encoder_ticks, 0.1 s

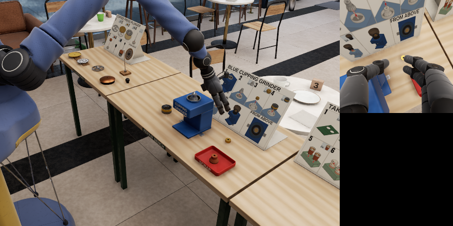R joints 129 19 107 105 41 3 -73, 492 -943 963, 22 -37 -90, -85 -53 1, 36, tips 0 -30 177, 15 28 178, -15 29 178. Torso joints 589. Base. Camera -725 -1130 1683, 79 29 -53, 36 -93 2
3516,2261,3270,3247,2516,2084,1221,36,0,-30,177,15,28,178,-15,29,178,589,0,0,2048

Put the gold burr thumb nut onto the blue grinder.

3504,2323,3288,3155,2529,2197,1259,36,0,-30,177,15,29,178,-15,29,178,589,0,0,2048
